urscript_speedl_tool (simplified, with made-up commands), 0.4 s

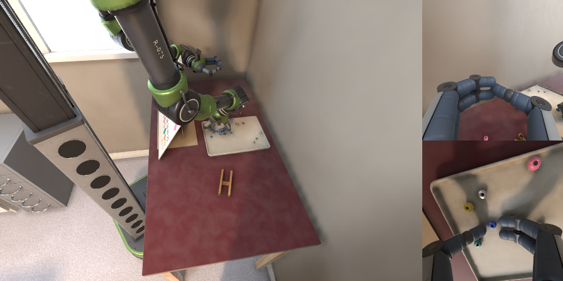R 46 728 654, -3 100 1, 100 3 3, 18, tips 0 -18 129, 12 17 131, -12 17 131. L 63 521 916, 97 -5 -25, -24 19 -95, 0, tips 0 5 129, 12 -4 130, -12 -4 130. Base. Camera 732, 2 77 64, 100 -2 0

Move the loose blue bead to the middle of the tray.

right: speedl(in_tool([0.000, 0.000, 0.000, 0.00, 0.00, 0.00]), a=5)
right: rq_move(243)
right: set_thumb([0.000, 0.015, 0.001])
right: set_index([0.000, -0.019, 0.000])
right: set_middle([0.000, -0.017, -0.001])
left: speedl(in_tool([0.000, 0.000, 0.000, 0.00, 0.00, 0.00]), a=5)
left: rq_move(255)
left: set_thumb([0.000, 0.000, 0.000])
left: set_index([0.000, 0.000, 0.000])
left: set_middle([0.000, 0.000, 0.000])
set_base([0.000, 0.000, 0.000])
